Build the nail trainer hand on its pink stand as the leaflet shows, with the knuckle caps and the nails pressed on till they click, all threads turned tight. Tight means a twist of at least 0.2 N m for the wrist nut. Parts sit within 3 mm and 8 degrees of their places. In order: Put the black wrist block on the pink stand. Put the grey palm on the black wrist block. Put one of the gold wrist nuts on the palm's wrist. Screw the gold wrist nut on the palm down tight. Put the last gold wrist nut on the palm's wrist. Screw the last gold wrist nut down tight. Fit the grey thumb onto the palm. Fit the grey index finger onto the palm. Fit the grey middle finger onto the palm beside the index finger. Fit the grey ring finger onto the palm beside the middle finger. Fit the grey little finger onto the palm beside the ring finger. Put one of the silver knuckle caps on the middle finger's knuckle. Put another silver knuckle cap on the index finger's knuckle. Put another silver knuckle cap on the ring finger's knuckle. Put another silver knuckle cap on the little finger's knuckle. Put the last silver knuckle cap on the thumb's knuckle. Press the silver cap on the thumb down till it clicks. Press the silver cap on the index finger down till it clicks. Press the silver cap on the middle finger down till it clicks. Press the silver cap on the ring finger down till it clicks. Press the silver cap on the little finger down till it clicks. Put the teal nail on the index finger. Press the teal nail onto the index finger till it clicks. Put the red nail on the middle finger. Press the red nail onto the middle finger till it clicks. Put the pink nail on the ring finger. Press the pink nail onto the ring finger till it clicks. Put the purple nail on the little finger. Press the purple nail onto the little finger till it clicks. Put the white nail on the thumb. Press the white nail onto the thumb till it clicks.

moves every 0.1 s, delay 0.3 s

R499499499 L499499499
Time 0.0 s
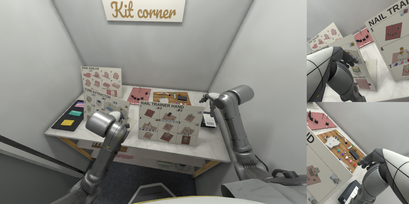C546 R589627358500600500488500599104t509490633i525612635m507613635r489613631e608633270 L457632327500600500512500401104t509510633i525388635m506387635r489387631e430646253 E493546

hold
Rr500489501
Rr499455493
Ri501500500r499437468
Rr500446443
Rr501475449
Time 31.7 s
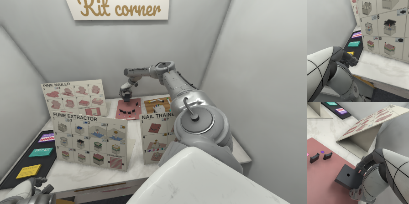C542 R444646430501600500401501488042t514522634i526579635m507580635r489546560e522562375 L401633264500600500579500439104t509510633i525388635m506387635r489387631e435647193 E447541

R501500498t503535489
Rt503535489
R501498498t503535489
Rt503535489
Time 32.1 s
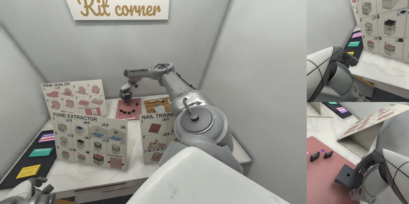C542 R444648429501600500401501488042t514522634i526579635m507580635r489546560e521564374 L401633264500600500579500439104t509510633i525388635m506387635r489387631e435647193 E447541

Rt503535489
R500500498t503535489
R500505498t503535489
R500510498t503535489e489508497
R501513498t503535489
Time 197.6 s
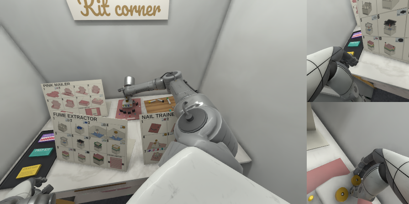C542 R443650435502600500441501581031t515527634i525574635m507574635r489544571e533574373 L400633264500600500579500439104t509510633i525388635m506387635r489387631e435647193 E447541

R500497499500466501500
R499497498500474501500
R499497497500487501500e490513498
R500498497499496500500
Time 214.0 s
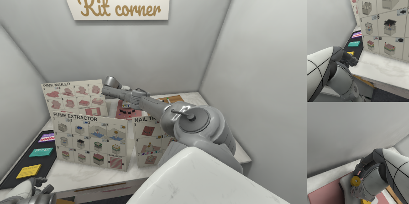C542 R443650435500600500577500564030t515528634i526574635m507574635r489544570e486591355 L401633264500600500579500439104t509510633i525388635m506387635r489387631e435647193 E447541

Re503485510
Re501483509
Re499482508
Re498481507
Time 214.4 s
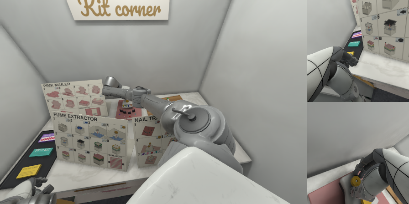C542 R443650435500600501577499564030t515527634i526574635m507574635r489544571e489588358 L401633264500600500579500439104t509510633i525388635m506387635r489387631e435647193 E447541

Re496480506
Re494479504
Re492480502
Re490481500
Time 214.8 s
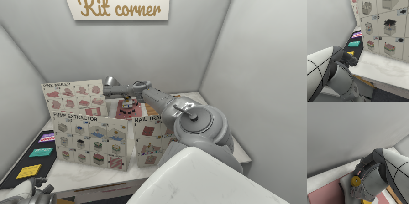C542 R443650435500600501577499564030t515527634i526574635m507574635r489544571e492581362 L401633264500600500579500439104t509510633i525388635m506387635r489387631e435647193 E447541

Re487482498
Re485483497
Re485488496
hold
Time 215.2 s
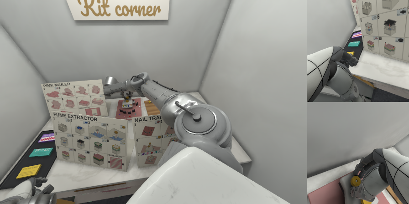C542 R443650435500600501577499564030t515527634i526574635m507574635r489544571e491572364 L401633264500600500579500439104t509510633i525388635m506387635r489387631e435647193 E447541

hold
hold
hold
R501498498500497500500
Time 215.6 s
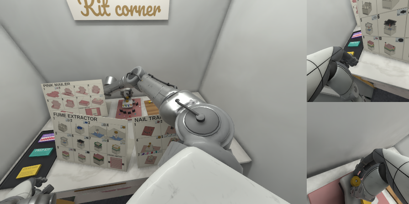C542 R443650435500600500577500564030t515527634i526574635m507574635r489544571e487565364 L401633264500600500579500439104t509510633i525388635m506387635r489387631e435647193 E447541

R501498498500481500500
R501497498500464500500e535474520
R503497498500454500500
R502498497499450501500
R501499497499449501500e546487513
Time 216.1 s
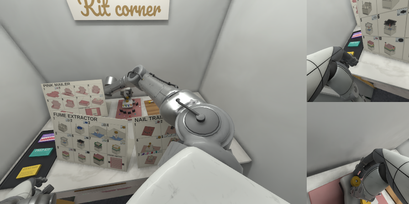C542 R443650436501600500570499572030t515527634i526574635m507574635r489544571e492563366 L401633264500600500579500439104t509510633i525388635m506387635r489387631e436647193 E447541

R501499498499449501500
R501499498499448501500e535492506
R501499498499449501500
R501497498500457502500
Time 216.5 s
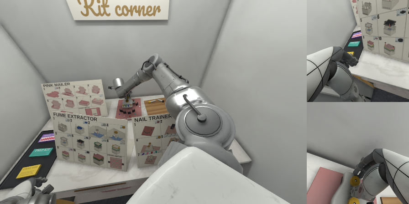C542 R443650435501600500508500600030t515527634i526574635m507574635r489544571e510553373 L401633264500600500579500439104t509510633i525388635m506387635r489387631e435647193 E447541

R501498498500467502500
R501499498499472501500
R500499497499474501500
R499497499500478501500i500501500e459481492
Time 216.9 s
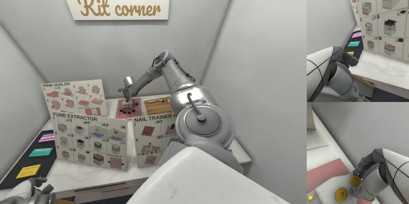C542 R443650435502600500442501581030t515527634i526574635m507574635r489544571e522550375 L400633264500600500579500439104t509510633i525388635m506387635r489387631e435647193 E447541

R499495501501481501500e474494494
R501497499500483500500e489509499
R504501497499484500500
R503500498499484500500
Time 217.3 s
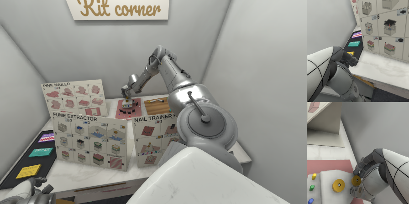C542 R443650435500600500416500554030t515527634i526574635m507574635r489544571e513543374 L400633264500600500579500439104t509510633i525388635m506387635r489387631e435647193 E447541

R501500498500484500500
R500499497500489500500
R501499498500495500500
hold
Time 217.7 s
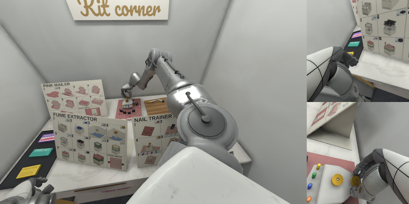C542 R444650435500600500405500532031t515527634i526574635m507574635r489544571e511547373 L401633264500600500579500439104t509510633i525388635m506387635r489387631e435647192 E447541

hold
Rt500503500i500496500m500497500
R500498498t501504500m500496500
Ri500496500
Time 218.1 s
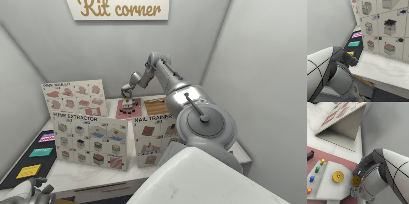C542 R444650435501600500402500522031t515527634i526574635m507574635r489544571e510549373 L401633264500600500579500439104t509510633i525388635m506387635r489387631e435647192 E447541

Rt501503500i500495500m500496500
Rt500503500i500495500m500499500
Ri499500500m500501500
Rt500500501i499501500
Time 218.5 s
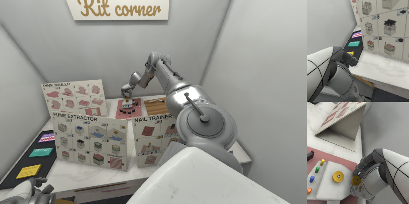C542 R444650435500600500402500522024t515530634i526571635m507571635r489544571e510549373 L401633264500600500579500439104t509510633i525388635m506387635r489387631e435647192 E447541

Rt500503499i499496499m500497499
Rt501508497i499492498m500494498r500500497
Rt501513496i499490498m500492498
R501499498500515500500t501512497r500500497e508497502
R501498498500535500500t500509498i499494498m500496499r500500497
R501498498500547500500t500509498r500500497
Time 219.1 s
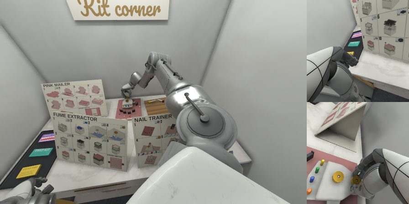C542 R444650435500600500402500522020t516533634i526569636m507570635r489544571e510549373 L401633264500600500579500439104t509510633i525388635m506387635r489387631e435647192 E447541

R500499498501551500500t501510497i499493498m499496498r500500497e513501502
R500498498501552500500t501512497i499492498m499494498r500501497
R501498498500552500500t501512496r500501497
R500499499500551499500t501512496m500495498r500501497
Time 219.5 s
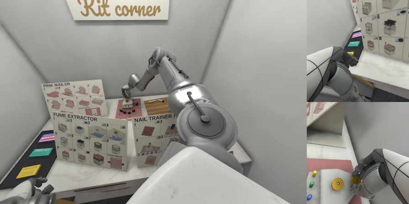C542 R443650435500600499419500559019t516533634i526569636m507569635r489544566e516545374 L401633264500600500579500439104t509510633i525388635m506387635r489387631e435647192 E447541

R500498499501551499500t501512497r500501497
R500498499501552499500t501512497e455513489
R501498499501552499500t501513497m500497499r500501499
R501498499500550498500t501513496r500501499
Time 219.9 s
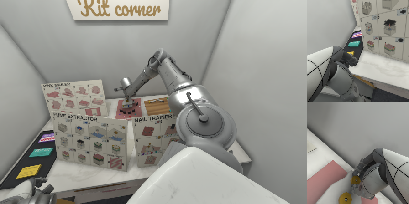C542 R443650435499600499481501598018t516533634i526568636m506567635r489545563e513548374 L400633264500600500579500439104t509510633i525388635m506387635r489387631e435647192 E447541

R501498499500549498500t501514496
R501498498500538498500t501514496
R501498497501519499500t501515496
R501498498501506499500t501514496
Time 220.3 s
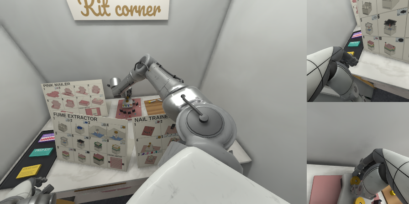C542 R443650436499600500551501586019t516532634i526567635m506567634r489546560e497554369 L401633264500600500579500439104t509510633i525388635m506387635r489387631e435647193 E447541

R502498498t501511497i498495498m500498499
Rt501509498m500499500
Rt500505499i499498499
Rt500501500i501500500m500499500
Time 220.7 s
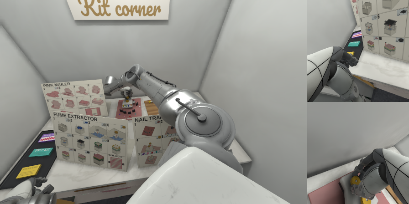C542 R443650435500600500577500563018t516532634i526567635m506567634r489546560e486563364 L401633264500600500579500439104t509510633i525388635m506387635r489387631e436647193 E447541

Rt500499500m500500499
Ri501500500m500501500
Ri500501500m500502500
Rt500500499i500502500
Rt499496499i500504500m500504500
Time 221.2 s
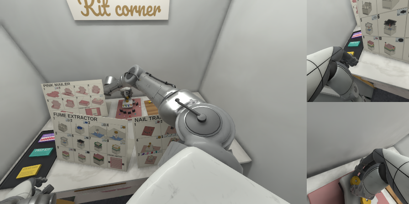C542 R443650435500600500578500563021t515531634i526568635m506568634r489546560e486563363 L401633264500600500579500439104t509510633i525388635m506387635r489387631e435647193 E447541

hold
Ri500503500r500499501
Rt500500501i499502500m500502500r500498505
R501498499500489500500r500499507e506491505
R501497499500471500500m500501501r500500507
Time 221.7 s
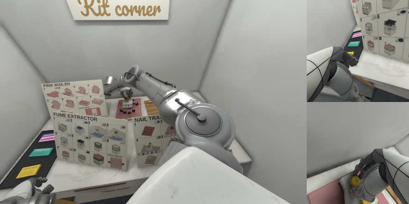C542 R443650435500600500578500563029t515527633i527572635m506572635r489546560e485563363 L401633264500600500579500439104t509510633i525388635m506387635r489387631e435647193 E447541

R502496498500458500500r500499506
R502498497500452501500r500499504e544473519
R501498497499450501500r500499503
R500499497499450501500
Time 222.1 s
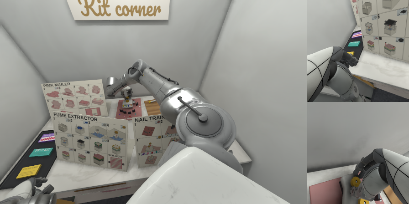C542 R444650436501600500558499581030t515527634i526574635m506574635r489545567e491558366 L401633264500600500579500439104t509510633i525388635m506387635r489387631e436647193 E447541

R500499497499450501500
R501499497499450501500
R502498498499450502500
R502499499499450502500
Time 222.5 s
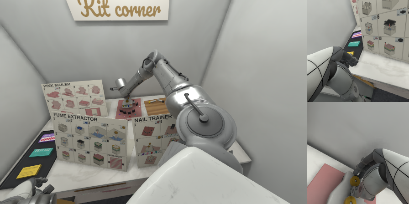C542 R443650435502600500491500600030t515527634i526574635m506574636r489544571e508549373 L401634264500600500579500439104t509510633i525388635m506387635r489387631e435647192 E447541

R501499499499459502500
R499497499500478502500
R499497499500493501500m500501500
hold
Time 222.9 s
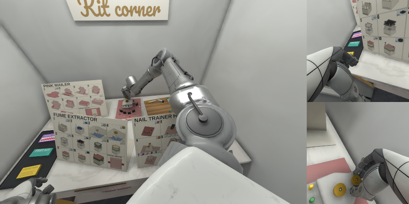C542 R444651435502600500428501569030t515527634i525574635m506574636r489544571e519548375 L400633264500600500579500439104t509510633i525388635m506387635r489387631e435647192 E447541

Rt501504500i500497500m500496500
Rt501506500i500495500m500495500
Ri500495500m500494500
Rt501505500i500498500m500494500
